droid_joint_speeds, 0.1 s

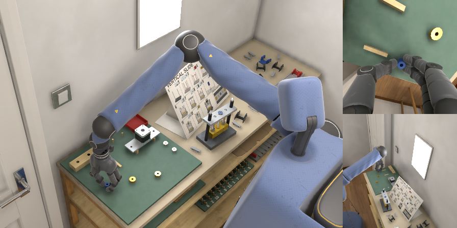R joints 111 -8 -120 90 -57 24 -11, 678 243 889, -5 -2 -100, -94 -34 6, 13, tips 0 -18 177, 15 17 178, -15 18 178. Torso joints 664. Base. Camera -219 916 2334, 47 -56 -68, -73 -69 6

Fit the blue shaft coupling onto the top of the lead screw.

[0.00, 0.00, 0.00, 0.00, 0.00, 0.00, 0.00, 0.98, 0.000, 0.014, 0.000, 0.000, -0.010, 0.000, 0.000, -0.010, 0.000, 0.000, 0.000, 0.000, 0.00]
